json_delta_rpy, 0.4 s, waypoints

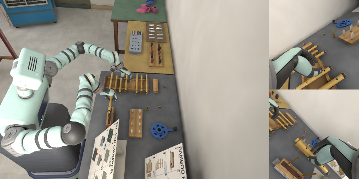R 514 47 203, 6 2 -100, 100 -7 5, 9, tips 13 29 104, 18 50 105, 4 51 105. L 604 284 90, -6 -27 -96, -100 2 5, 19, tips 13 -24 104, 18 -55 105, 3 -55 105. Base. Camera 594 -561 1063, 6 62 -78, 100 -3 5

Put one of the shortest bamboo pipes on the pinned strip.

{"right": {"position": {"x": -14.3, "y": -7.5, "z": -12.0}, "rotation": {"roll": -0.4, "pitch": 0.1, "yaw": 0.1}, "grip": 0.00, "thumb": {"thumb_x": 1.0, "thumb_y": 13.0, "thumb_z": -4.5}, "index": {"index_x": -0.1, "index_y": -8.1, "index_z": -3.2}, "middle": {"middle_x": 0.0, "middle_y": -5.0, "middle_z": -2.0}}, "left": {"position": {"x": 0.6, "y": 18.0, "z": -30.0}, "rotation": {"roll": 15.8, "pitch": -3.1, "yaw": -3.1}, "thumb": {"thumb_x": 0.1, "thumb_y": -0.1, "thumb_z": 0.0}, "index": {"index_x": 0.0, "index_y": 0.8, "index_z": 0.0}, "middle": {"middle_x": 0.0, "middle_y": 0.3, "middle_z": 0.0}}, "base": {"forward": -0.4, "left": -0.1, "turn_left": 0.0}}
